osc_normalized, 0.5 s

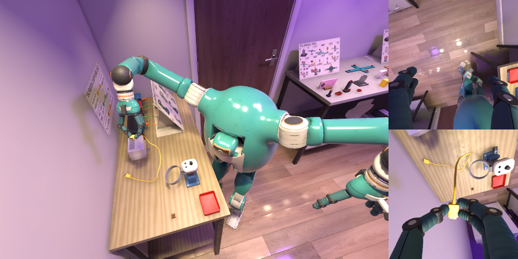R 400 -292 341, 31 22 -93, -56 83 0, 14, tips 0 -16 145, 12 15 146, -12 15 146. L 225 440 295, 0 0 -100, 53 -85 0, 126, tips 0 75 145, 12 -74 147, -12 -74 147. Base. Camera 635 239 837, -55 -47 -69, -59 80 -7

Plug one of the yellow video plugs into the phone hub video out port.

[-0.321, -0.340, -0.564, -0.074, 0.251, -0.547, 1.00, 0.000, -0.025, 0.013, 0.000, 0.029, 0.006, 0.000, 0.023, 0.006, 0.000, 0.000, 0.000, 0.000, 0.000, 0.000, -1.00, 0.000, 0.000, 0.000, 0.000, 0.000, 0.000, 0.000, 0.000, 0.000, 0.000, 0.000, 0.000]
